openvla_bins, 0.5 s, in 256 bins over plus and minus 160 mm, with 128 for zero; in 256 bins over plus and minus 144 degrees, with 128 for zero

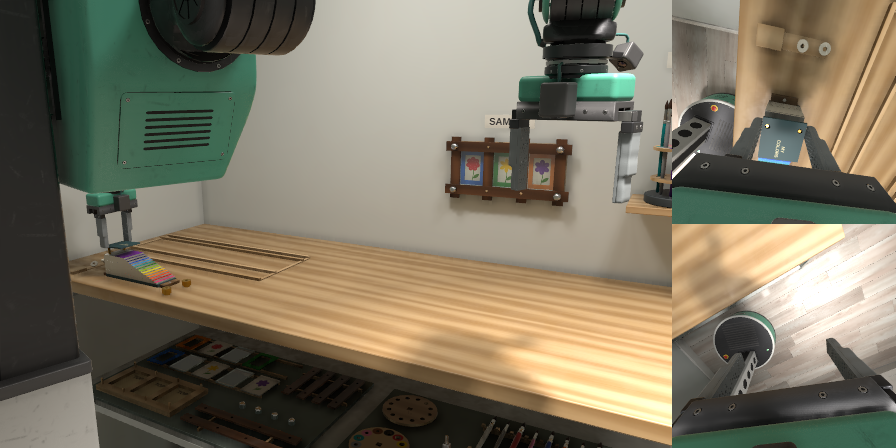R 262 -44 648, 1 98 22, 66 16 -73, 110. L -538 38 1396, 1 97 23, 50 -20 84, 57. Base. Camera 424, -1 -98 -22

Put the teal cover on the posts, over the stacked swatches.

128 128 128 128 128 128 255 128 136 131 128 128 128 110 128 128 128
